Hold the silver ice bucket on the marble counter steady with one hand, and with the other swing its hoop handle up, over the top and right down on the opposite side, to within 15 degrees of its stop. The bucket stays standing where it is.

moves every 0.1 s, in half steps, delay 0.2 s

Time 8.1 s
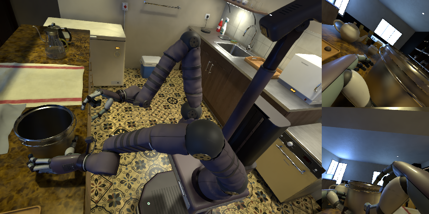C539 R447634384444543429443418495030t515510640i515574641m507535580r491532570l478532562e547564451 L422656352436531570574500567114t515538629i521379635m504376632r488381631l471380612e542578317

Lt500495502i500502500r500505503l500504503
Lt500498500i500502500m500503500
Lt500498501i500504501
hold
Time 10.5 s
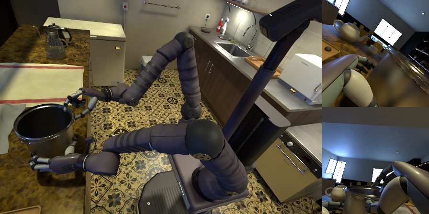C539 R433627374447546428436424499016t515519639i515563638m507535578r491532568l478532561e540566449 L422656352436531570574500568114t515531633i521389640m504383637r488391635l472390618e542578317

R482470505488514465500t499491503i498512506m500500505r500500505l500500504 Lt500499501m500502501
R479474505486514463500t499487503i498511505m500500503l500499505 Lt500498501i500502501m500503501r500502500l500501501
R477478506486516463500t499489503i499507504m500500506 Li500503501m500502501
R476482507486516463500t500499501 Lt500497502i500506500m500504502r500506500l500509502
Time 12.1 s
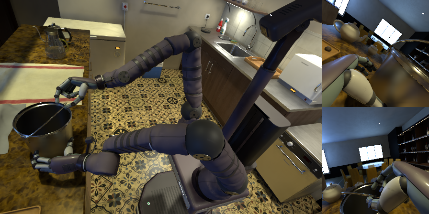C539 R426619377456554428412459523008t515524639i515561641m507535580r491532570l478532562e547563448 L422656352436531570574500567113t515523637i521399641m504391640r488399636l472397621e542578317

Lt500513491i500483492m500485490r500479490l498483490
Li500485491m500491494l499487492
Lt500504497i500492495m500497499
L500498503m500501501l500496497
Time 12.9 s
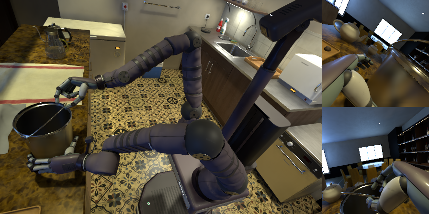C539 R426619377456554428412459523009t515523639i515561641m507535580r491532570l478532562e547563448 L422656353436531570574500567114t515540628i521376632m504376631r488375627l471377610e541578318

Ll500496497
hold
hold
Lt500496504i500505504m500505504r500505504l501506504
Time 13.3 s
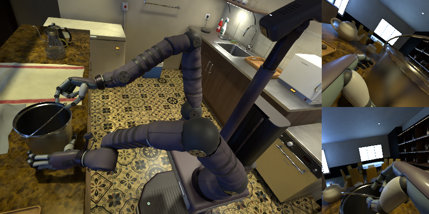C539 R426619377456554428412459523009t515523639i515561641m507535580r491532570l478532562e547563448 L420655356436531570574500568114t515539628i521376632m504376631r488375627l470375609e540579320

hold
Lt500496503i500506504m500505504r500505503l501505504
Lt500497501i500506503m500500499r500506503l500504503
Li500506504r500505503l501504503
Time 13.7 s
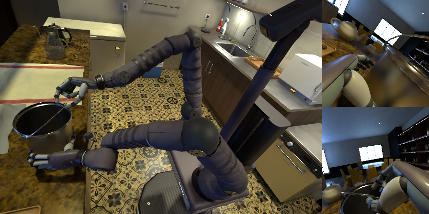C539 R426619377456554428412459523009t515523639i515561641m507535580r491532570l478532562e547563448 L420655356436531570574500568114t515535632i521380635m504378634r488379630l471380612e540579320

Lt500497501i500505503r500504503l501505503
Li500501500r500504503l501507504
Lt500502499i500504501l500503502
Lt500501499
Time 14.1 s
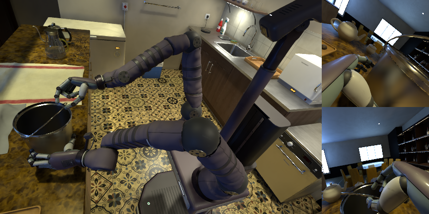C539 R426619377456554428412459523009t515523639i515561641m507535580r491532570l478532562e547563448 L420655356436531570574500568114t515532633i521385639m504378633r488385633l472385616e540579320

Lt500501500
hold
hold
hold
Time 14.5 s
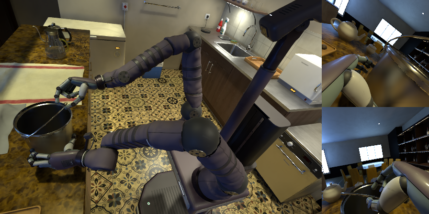C539 R426619377456554428412459523009t515523639i515561641m507535580r491532570l478532562e547563448 L420655356436531570574500568114t515534632i521386639m504378633r488388636l472388618e540579320

R491496509496504491500t501502500i500497499
R480494517492510479500t501507499i501492497m500500498r500500498l500500498
R479490515490510478500t501512497i501488495m500500496r500500496l500500497 Lt500499500i500503501m500501500
R490488502t501512497i501489496m500500496l500500497
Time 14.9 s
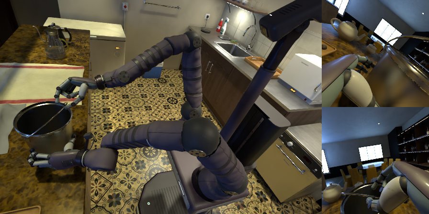C539 R426619377457554428411461524009t515523640i515560641m507535580r491532570l478532562e547563448 L420655356436531570574500568114t515534633i521386639m504378633r488388636l472388618e540579320

Rt499496501i499506503m500500502r500500502l500500502e499498488
R503498500t499490503m500500503 Lm500500501r500501500
R504498499r500500503
Rt500497500m500500501e500496490
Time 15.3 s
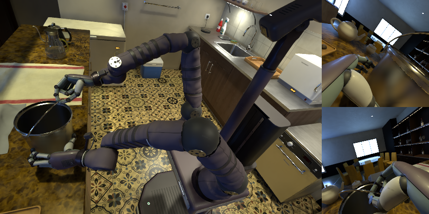C539 R422618379459555427409471530000t516533638i516550638m507535577r491532567l478532560e545563448 L420655356436531570574500568114t515533633i521388639m504379633r488388636l472388618e540579320

Rt500501500 Lm500501500
hold
Rt500501500e501498487
L503498500
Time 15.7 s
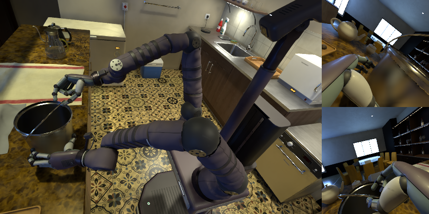C539 R423618379459555427409471529007t515524640i515558641m507535580r491532570l478532563e546563446 L420655356436531570574500567114t515533633i521388639m504379634r488389635l472388618e540579320

hold
Re502496486
hold
hold
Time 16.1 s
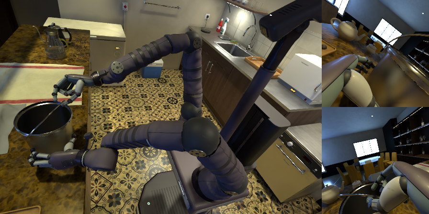C539 R423618379459555427409471529007t515525640i515558641m507535580r491532570l478532563e547562445 L420655356436531570574500568114t515533633i521388639m504380634r488389635l472388618e540579320

Re502496486
Rt500502500i499498500
R495496503497504492500t501504499i500496499e502494472
R481494515491510477500t501508498i501492497m500500497r500500498l500500498
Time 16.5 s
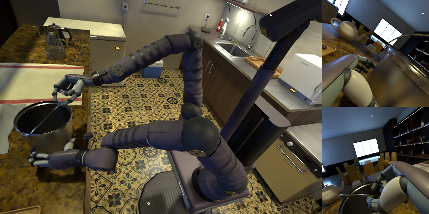C539 R423618379459555427409471530007t515525640i515558641m507535580r491532570l478532563e547562443 L420655356436531570574500568114t515533633i521388639m504380634r488389635l472388618e540579320

R469490522487516468500t501511497i501490496m500500496r500500496l500500497
R462486526485518464500t501509498i501492497m500500496l500500497
R464488522485518464500m500500496r500500496l500501497
R467492518484518467500t499493502i499507503m500500503r500500504l500500503
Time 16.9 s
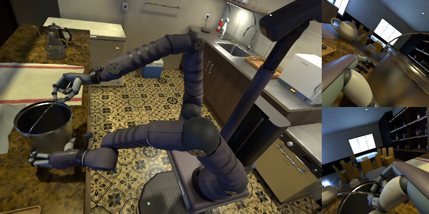C539 R420618381461556427408482535000t516532638i516550638m507535577r491532568l478532561e547560436 L420655356436531570574500568114t515533633i521388639m504380634r488389635l472388618e540579320

R478496510488514476500t499491503i498509504m500501504 Li500501500
Rt499491502i499508503 Ll500501500
R500498503499502496500t500498501i500502501m499500502 Lt500496502i500504501m500504503r499505500l501505502
Rt500501500 Ll501503502
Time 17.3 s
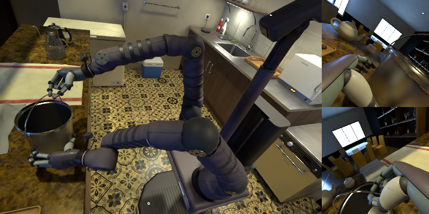C539 R413617385465556425411505545000t515530639i515554640m507535578r491532569l478532562e544560422 L420655356436531570574500568114t515533633i521390640m504380634r488389635l472388618e540579320

Lt500498501i500506500m500504503r500506500l500501501
Lt500502499i500501500m500505503r500506500l500508501
R507494503 Lm500505503r500506500l500508501
R513488508 Lm500505503r500506500
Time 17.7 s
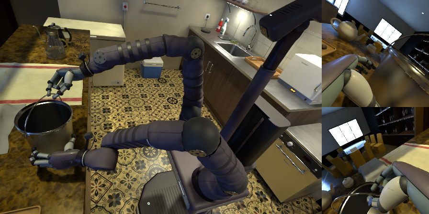C539 R413617385465556425411507546003t515528640i515556641m506535579r491532570l478532563e544561421 L420655356436531570574500567114t515530634i521393640m504384637r487394635l472391619e540579320

R505488511495504493500 Li500502500m500501500r500499501l500503500
R484492509491508484500 Lt500498501r500495500l500494500
R464500508487512475500 Li500502500
R456508506487514470500 Lr500498500
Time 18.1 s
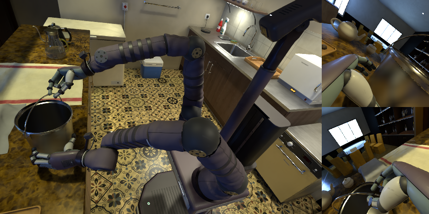C539 R414616386465556425412508546003t515528640i515556641m506535579r491532570l478532563e545560421 L420655356436531570574500568114t515532633i521393640m504388640r487401636l472400620e540579320

R460512506485516469500t500499499i499501499 Ll500501500
R469512505485516469500t500500499i499500499 Lr500501500
R477512502485516469500t500497500i500503500
R480510499483514468500t500498500i500502500 Li500501501
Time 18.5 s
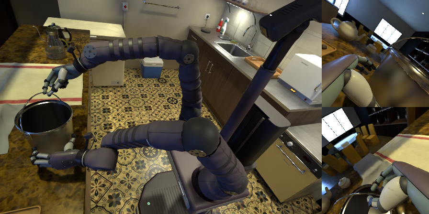C539 R407617387468555423419526552003t515528640i515556641m506535579r491532570l478532563e537564413 L420655356436531570574500568114t515531633i521395640m504388639r487396636l472394621e540579320

R484512499483514468500t500495500i500505500
R487514499483514468500t500499500i500501500
R488516501485514469500t500495500i500505500
R488518501485512471500
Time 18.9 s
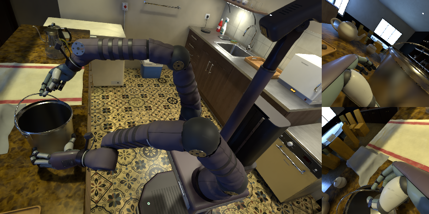C539 R403619387472553420431547555007t515525639i515559640m506535580r491532570l478532563e529568408 L420655356436531570574500568114t515531633i521395641m504388639r487397636l472395620e540579320

R491514501489508481500
R497508502495504489500
hold
R503498500
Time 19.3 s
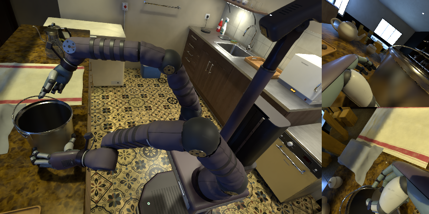C539 R400622388475550417445563555014t515520639i515564640m506535580r491532570l478532563e521573407 L420655356436531570574500568114t515531633i521395641m504388639r487397636l472395620e540579320

hold
Rt501499500i500501500
R498500501498502497500t501498500
R493506505493504490500
